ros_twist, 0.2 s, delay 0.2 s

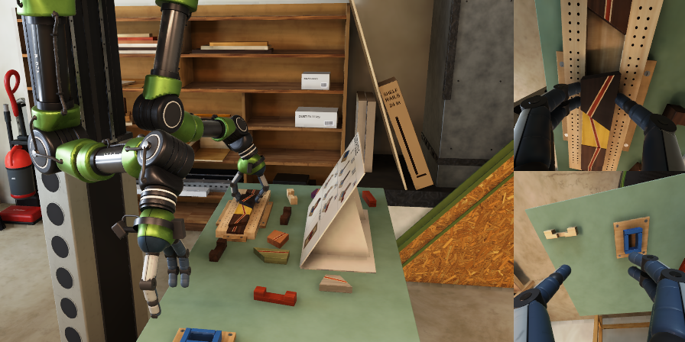R 418 -344 183, 10 -1 -100, -26 96 -4, 83, tips 0 -50 145, 12 49 146, -12 49 147. L 133 431 44, -12 0 -99, 93 34 -12, 45, tips 0 30 145, 12 -32 146, -12 -32 146. Base. Camera 929 -946 650, -46 83 -31, 88 48 -1

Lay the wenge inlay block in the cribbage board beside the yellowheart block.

right_twist: {linear: {x: 0.000, y: 0.000, z: 0.000}, angular: {x: 0.00, y: 0.00, z: 0.00}}
right_gripper: {position: 0.083}
right_thumb: {thumb_x: 0.000, thumb_y: 0.000, thumb_z: 0.000}
right_index: {index_x: 0.000, index_y: 0.000, index_z: 0.000}
right_middle: {middle_x: 0.000, middle_y: 0.000, middle_z: 0.000}
left_twist: {linear: {x: 0.001, y: -0.006, z: -0.007}, angular: {x: -0.04, y: -0.19, z: 0.00}}
left_gripper: {position: 0.030}
left_thumb: {thumb_x: 0.000, thumb_y: 0.000, thumb_z: 0.000}
left_index: {index_x: 0.000, index_y: 0.000, index_z: 0.000}
left_middle: {middle_x: 0.000, middle_y: 0.000, middle_z: 0.000}
cmd_vel: {linear: {x: 0.000, y: 0.000}, angular: {z: 0.00}}
